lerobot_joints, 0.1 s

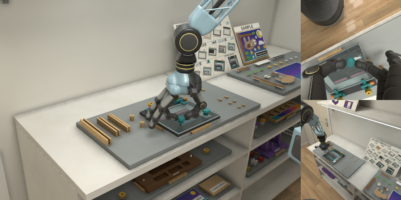R joints -3 40 37 116 -40 37 -10, 550 316 918, 0 0 -100, 22 98 0, 21, tips 0 -24 158, 30 106 170, 0 20 159, -30 106 171. Torso joints 539. Base. Camera -283 802 1439, 83 -37 -43, -39 -92 3
{"j1.pos": -3.0, "j2.pos": 39.7, "j3.pos": 37.4, "j4.pos": 116.0, "j5.pos": -39.8, "j6.pos": 37.5, "j7.pos": -10.2, "grip.pos": 14, "thumb_x.pos": 0.0, "thumb_y.pos": -24.1, "thumb_z.pos": 157.7, "index_x.pos": 30.3, "index_y.pos": 105.9, "index_z.pos": 170.2, "middle_x.pos": 0.0, "middle_y.pos": 20.3, "middle_z.pos": 159.5, "ring_x.pos": -30.3, "ring_y.pos": 106.0, "ring_z.pos": 170.8, "t1.pos": 538.5, "forward.pos": 0.0, "left.pos": 0.0, "turn_left.pos": 0.0}

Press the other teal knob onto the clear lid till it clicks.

{"j1.pos": -3.2, "j2.pos": 39.7, "j3.pos": 37.3, "j4.pos": 116.2, "j5.pos": -39.9, "j6.pos": 37.3, "j7.pos": -10.0, "grip.pos": 4, "thumb_x.pos": 0.0, "thumb_y.pos": -22.3, "thumb_z.pos": 156.6, "index_x.pos": 30.3, "index_y.pos": 106.5, "index_z.pos": 169.9, "middle_x.pos": 0.0, "middle_y.pos": 17.2, "middle_z.pos": 158.3, "ring_x.pos": -30.3, "ring_y.pos": 106.4, "ring_z.pos": 170.2, "t1.pos": 538.5, "forward.pos": 0.1, "left.pos": 0.0, "turn_left.pos": 0.0}
